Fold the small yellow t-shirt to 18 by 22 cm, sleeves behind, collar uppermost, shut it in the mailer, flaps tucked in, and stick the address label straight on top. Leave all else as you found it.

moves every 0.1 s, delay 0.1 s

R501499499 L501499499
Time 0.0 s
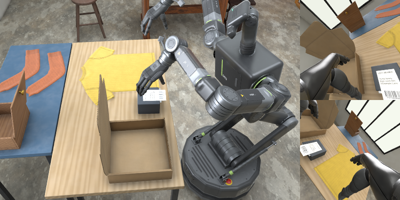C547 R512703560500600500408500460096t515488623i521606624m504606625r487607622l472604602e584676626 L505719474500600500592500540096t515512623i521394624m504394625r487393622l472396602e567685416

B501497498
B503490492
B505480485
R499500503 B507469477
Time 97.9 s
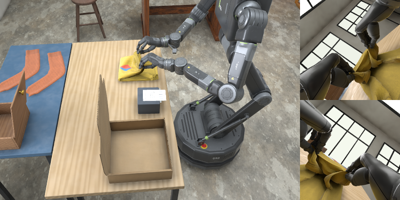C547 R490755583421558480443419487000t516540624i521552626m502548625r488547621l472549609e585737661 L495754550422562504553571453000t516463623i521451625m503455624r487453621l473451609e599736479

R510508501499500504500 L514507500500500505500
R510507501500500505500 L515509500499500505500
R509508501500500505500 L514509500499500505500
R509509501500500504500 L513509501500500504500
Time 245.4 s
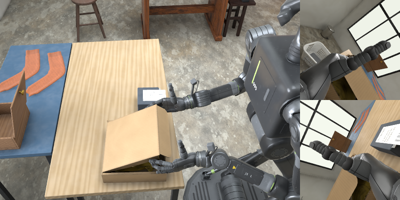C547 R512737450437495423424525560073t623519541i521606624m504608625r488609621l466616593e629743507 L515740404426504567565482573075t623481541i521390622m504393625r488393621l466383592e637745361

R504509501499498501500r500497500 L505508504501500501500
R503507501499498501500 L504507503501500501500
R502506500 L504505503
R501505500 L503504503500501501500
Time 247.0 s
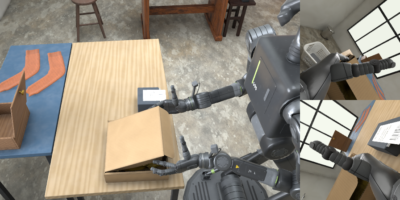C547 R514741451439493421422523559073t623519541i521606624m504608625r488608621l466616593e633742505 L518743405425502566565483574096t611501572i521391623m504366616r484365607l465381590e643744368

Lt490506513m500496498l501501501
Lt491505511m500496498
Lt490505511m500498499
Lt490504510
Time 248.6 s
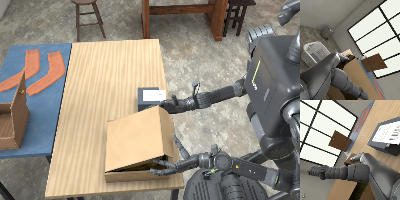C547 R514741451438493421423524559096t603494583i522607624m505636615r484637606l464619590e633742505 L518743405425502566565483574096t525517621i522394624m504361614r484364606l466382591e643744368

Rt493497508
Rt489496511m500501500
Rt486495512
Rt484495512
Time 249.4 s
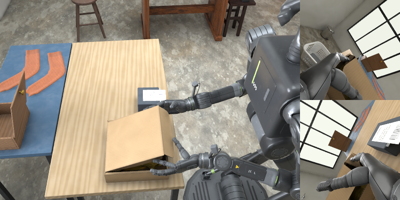C547 R514741451438493421422523559096t567483610i523607624m505638615r484636606l464619590e634743504 L518744405425502566565483574096t515517621i522394624m504361614r484364606l466382591e643744368

R500506498500499502500t477499509 L501505502
R501507498500499502500t476499507 L501505502
R501506499500499502500t479500505 L500505502
R501507498500499503500t481500503 L500506502500501501500
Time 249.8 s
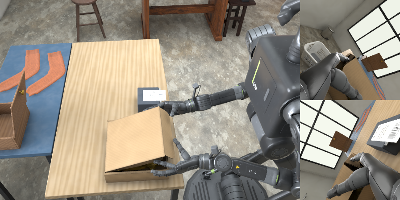C547 R515744451439490421422521558096t538482620i523607624m505638615r484636606l464619590e636743499 L519746405425502566565483574096t515517621i522394624m504361614r484364606l466382591e644744370

R501507498500499503500t482501502 L501506502
R501507498500499502500t483501501 L501506502
R501507498500499502500 L500505502e502500503
R501507498500499502500 L500505502e502500504
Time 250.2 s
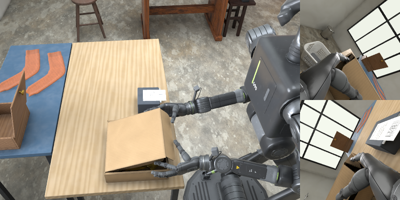C547 R515746451439488421421518558096t517483622i523607624m505638615r484636606l464619590e638743492 L519748405425502566565483574096t515517621i522394624m504361614r484364606l466382591e646743374

R501507498500499502500 L500505502e502499504
R500505498500499502500 Le501499504
R500504498 L499502502e501499502
hold
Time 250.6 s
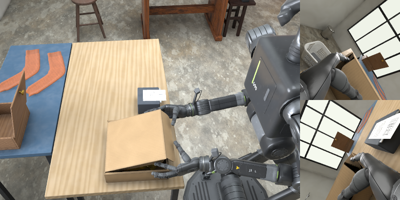C547 R516748451440486421420516558096t516483621i523607624m505638615r484636606l464619590e639743488 L519750406425502566565483574096t515517621i522394624m504361614r484364606l466382591e646743376

hold
hold
Lt500488503
Lt498481503
Lt497477504
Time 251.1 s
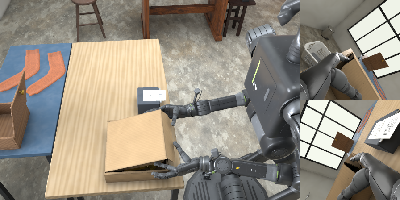C547 R516748451440486421420516558096t516483621i523607624m505638615r484636606l464619590e639743488 L519750406425502566565483574096t515507624i521394624m504361614r484364606l466382591e646743376

Lt498486502
Lt504496501
L499500501t504503500
Lt504504500
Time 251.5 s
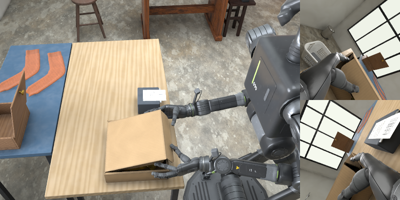C547 R516748451440486421420516558096t516483621i523607624m505638615r484636606l464619590e639743488 L519750406425502566565483574096t516497626i521394624m504361614r484364606l466382591e646743376

Lt505500500
Lt499498500
Lt496497500
hold
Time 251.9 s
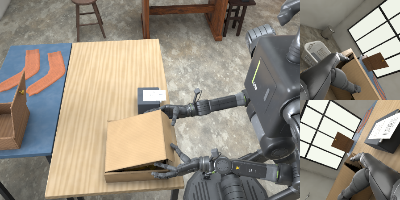C547 R516748451440486421420516558096t516483621i523607624m505638615r484636606l464619590e639743488 L519750406425502566565483574096t518498625i521394624m504361614r484364606l466382591e646743376

Lt502498500
Lt507499500
hold
Rt499509503 Lt504499500
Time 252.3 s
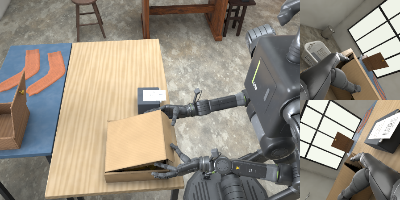C547 R516748451440486421420516558096t516483621i523607624m505638615r484636606l464619590e639743488 L519750406425502566565483574096t522497625i521394624m504361614r484364606l466382591e646743376

Rt498517503 Lt494498500
Rt497527504 Lt491498500
Rt498525503 Lt493498500
Lt503499500
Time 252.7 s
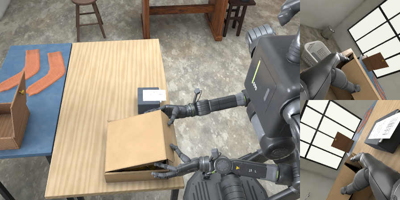C547 R516748451440486421420516558096t513504626i523607624m505638615r484636606l464619590e639743488 L519750406425502566565483574096t518496625i521394624m504361614r484364606l466382591e646743376

Rt504505501 Lt504499500
Rt505499501i499498501 Lt499499500
Rt506498501 Lt494499500
Rt506498500 Lt494499500
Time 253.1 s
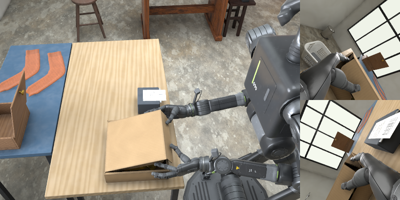C547 R516748451440486421420516558096t518509627i523608623m505638615r484636606l464619590e639743488 L519750406425502566565483574096t516494625i521394624m504361614r484364606l466382591e646743376

Rt508503500
R499500499t496504500 Lt504499500
Rt490504500 Lt505498500
Rt489503500
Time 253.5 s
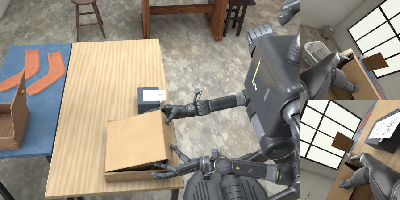C547 R516748451440486421420516558096t518512627i523609623m505638615r484636606l464619590e639743488 L519750406425502566565483574096t518494625i521394624m504361614r484364606l466382591e646743376

Rt493503500 Lt502514498i500501500
Rt498504500 Lt497508500i500499500
Rt502504500 Lt494491502
Rt505503500i499496501 Lt493481503i501498499
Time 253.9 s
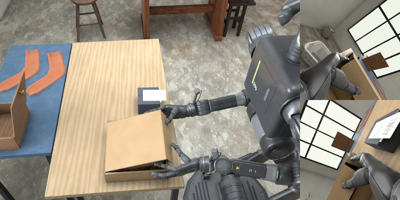C547 R516748451440486421420516558096t515513627i522609623m505638615r484636606l464619590e639743488 L519750406425502566565483574096t518502625i521393624m504361614r484364606l466382591e646743376

Rt506503500i498496501 Lt496483502i501496498
Rt505503500i498496501 Lt497491500i502494497
Rt494502500i499497501 Lt496499500
Rt489501499i500497501 Lt501505500
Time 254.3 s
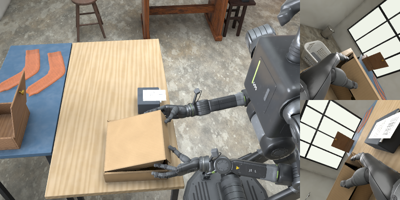C547 R516748451440486421420516558092t519516628i522609623m505638615r484636606l464619590e639743488 L519750406425502567566483574096t512486627i522387621m504361614r484364606l466382591e646743376

Rt489501499 Lt503506500
Rt496503500 Lt505504500i501497499
Rt504503501 Lt495500499i501496498
Rt510503501i499496502 Lt490498499
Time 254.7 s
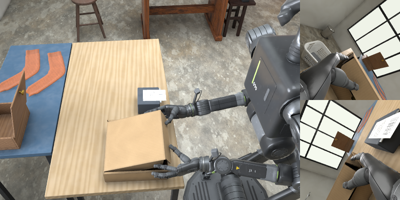C547 R516748451440486421420516558093t513515627i522609623m505638615r484636606l464619590e639743488 L519750406426502567566483574096t514491627i522384620m504361614r484364606l466382591e646743376

Rt511503500i498496501 Lt490498499i501498499
Lt494499499i501497498
Rt495502500i499497501 Lt502501500
Rt486502499 Lt505502500i501498498l501501501
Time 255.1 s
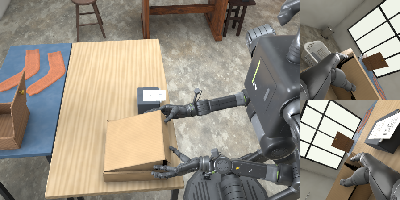C547 R516748451440486421420516558089t522518628i522607624m505638615r484636606l464619590e639743488 L519750406426502567566483574096t505490626i522381618m504361614r484364606l466381591e646743376

Rt485503499 Lt502502500i502497498l502503503
Rt489505499 Lt501501500i502496498l502504504
Rt497505500i500498501 Lt495500499l502504504
Rt505505500i499497501 Lt495499499i501496497
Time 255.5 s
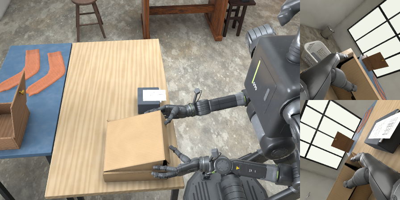C547 R516748451440486421420516558089t511519627i521608623m505638615r484636606l464619590e639743488 L519750406426502567566483574096t507491626i524379617m504361614r484364606l467383592e646743376

Rt511504500 Lt495500499l500502502
Rt513502500i498496501 Ll499500500
Rt510502500 L499499501t498500500l498498498
Ll498496496
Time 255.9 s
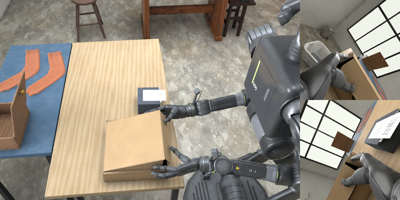C547 R516748451440486421420516558087t524521627i521609623m505638615r484636606l464619590e639743488 L519750406426502567566483574096t502491625i524380617m504361614r484364606l466382592e646743376

Rt493503500 Ll498496495
Rt492502500 Lt502501500l499496496
Rt487504499 Lt502502500l500497496
R499500501t496502500i500498501 L498500497t501501500i500498499l500499499e500500498
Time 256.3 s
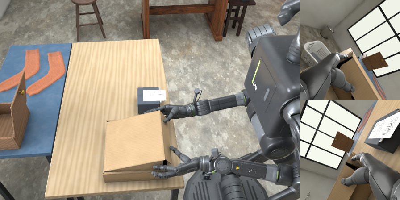C547 R516748451440486421420516558086t519522627i520609623m505638615r484636606l464619590e639743488 L519750406426502567566483573096t503492625i524379617m504361614r484364606l465378587e646743376

R500499506t505500500i501500500 L498499491t498499500i500501500l500502502e499501491
R500498509t507498501i501501500 L497499487t499501500i500501501m500502501r500502501e499501486
R500497510t505498500i501503499 L497499487t505512499i499508504m500515508r502514509l503506506e498501485
R500496508t498485499m499489505r501490507l503496504 L497499489t503512499i498508504m500517508r502514510l503505505e498500488
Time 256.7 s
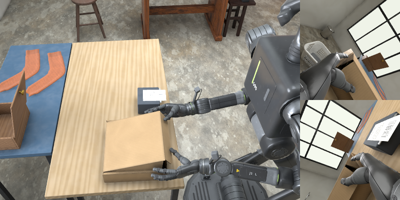C547 R516748454440486421420516558088t524521628i521610623m505638615r484636606l464619590e640743491 L519750402426502567566483573096t504496625i524381618m504366617r485368609l465381590e646743371

R501495506t494477498i500499501m499482509r503483511l504495505 L496499492t505510499m500514506r501512508l504507507e498501490
R501493504502499500500t493475497i500497501m499478508r503482511l505492507 L496499494t506508499i499505503m500512504r501511506e497501493
R502491503505499501500t495482496i500497501m499482505r502484508l505490508 L495499496t507507499i499505503m500512503r501511505l503507506e496501494
R502488503508498501500t497489497i500498501m500488502r501488505 L495499497t505506499i499505502m500510502r501510504l503508505e496501495
